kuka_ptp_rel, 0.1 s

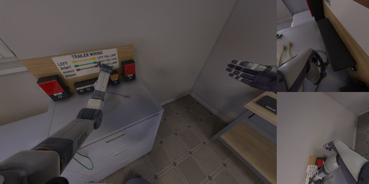R joints 8 53 33 128 82 -60 109, 485 -320 396, 48 87 13, 84 -41 -35, 96, tips 15 -12 123, 21 106 124, 4 106 125, -13 107 122, -28 104 102. L joints 52 8 -3 59 -22 -108 125, 688 376 41, 44 1 -90, 58 -77 27, 0, tips 17 -37 105, 18 -59 107, 6 -45 63, -10 -43 56, -22 -42 51. Torso joints 872. Base. Head 6 43. Camera 131 9 549, 73 8 -68, 11 -99 0

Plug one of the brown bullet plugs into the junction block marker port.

R: PTP_REL {A1 0.07, A2 0.06, A3 -0.15, A4 0.03, A5 -0.10, A6 0.05, A7 0.12}
L: PTP_REL {A1 0.63, A2 -0.09, A3 0.12, A4 -1.32, A5 -0.16, A6 0.33, A7 0.78}
L: GRIP(0.0)
